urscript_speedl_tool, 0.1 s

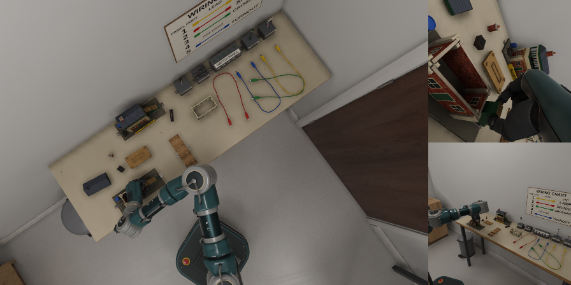R -288 1208 -50, 43 84 32, -58 -1 81, 6, tips 16 33 124, 17 63 125, 7 45 62, -10 43 56, -22 42 51. Base. Camera 1277, 0 99 10, 100 0 0

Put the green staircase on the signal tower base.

speedl(in_tool([0.016, -0.002, 0.004, -0.02, 0.03, 0.01]), a=5)
rq_move(255)
set_thumb([0.000, 0.000, 0.000])
set_index([0.000, 0.000, 0.000])
set_middle([0.000, 0.000, 0.000])
set_ring([0.000, 0.000, 0.000])
set_little([0.000, 0.000, 0.000])
set_base([0.000, 0.000, 0.00])
